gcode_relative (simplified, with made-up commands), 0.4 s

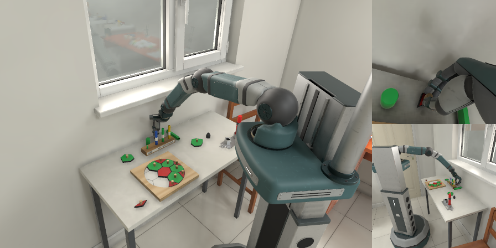R 406 -610 34, 11 17 -98, 23 -96 -14, 5, tips 15 37 124, 24 56 125, 6 56 126. Base. Camera 418 620 859, -13 -84 -52, -99 12 4

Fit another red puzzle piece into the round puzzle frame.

G91 G1 X17.8 Y14.5 Z38.0 A-2.1 B-2.0 C0.8 S0.0
